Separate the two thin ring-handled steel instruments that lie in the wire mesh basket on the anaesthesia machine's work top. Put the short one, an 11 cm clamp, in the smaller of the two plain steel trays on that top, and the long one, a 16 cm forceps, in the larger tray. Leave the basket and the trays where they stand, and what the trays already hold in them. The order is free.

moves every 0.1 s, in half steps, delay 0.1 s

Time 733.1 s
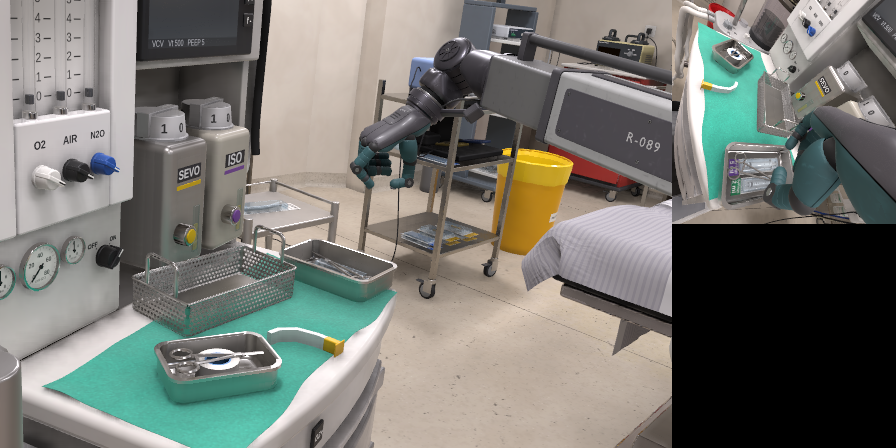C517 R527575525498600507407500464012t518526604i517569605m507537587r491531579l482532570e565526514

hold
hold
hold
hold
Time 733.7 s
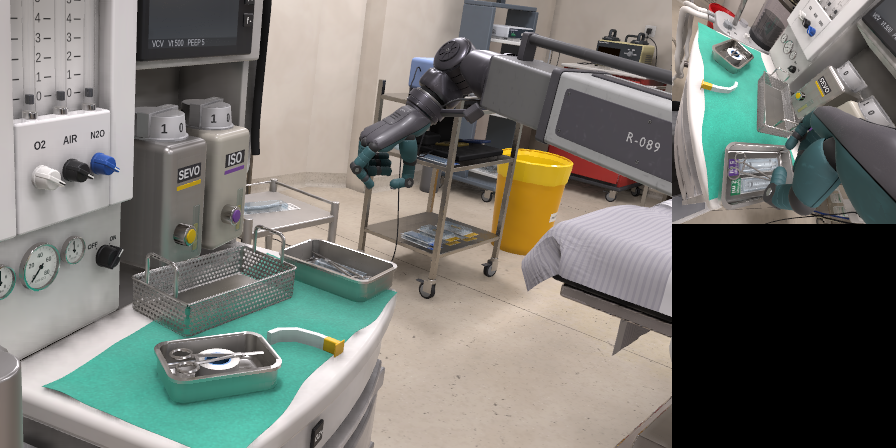C517 R527575525498600507407500464012t518526604i517569605m507537587r491531579l482532570e565526514

done
